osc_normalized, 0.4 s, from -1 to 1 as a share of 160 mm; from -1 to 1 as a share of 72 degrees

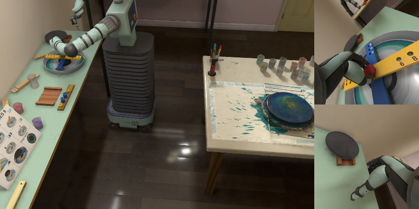R 474 -140 165, 0 1 -100, 71 -70 0, 81, tips 13 -10 103, 18 89 104, 3 90 105. L 485 176 77, 1 2 -100, -39 92 1, 28, tips 13 -20 104, 18 -61 105, 4 -60 104. Base. Camera -536 1916 1376, 10 -70 -71, -99 -14 0

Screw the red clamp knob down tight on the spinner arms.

[0.000, -0.002, 0.000, 0.000, 0.000, 0.000, -1.00, 0.000, 0.000, 0.000, 0.000, 0.000, 0.000, 0.000, 0.000, 0.000, 0.000, -0.005, 0.000, -0.006, 0.005, -0.604, 0.67, 0.000, 0.000, 0.000, 0.000, 0.000, 0.000, 0.000, 0.000, 0.000, 0.000, 0.000, 0.000]
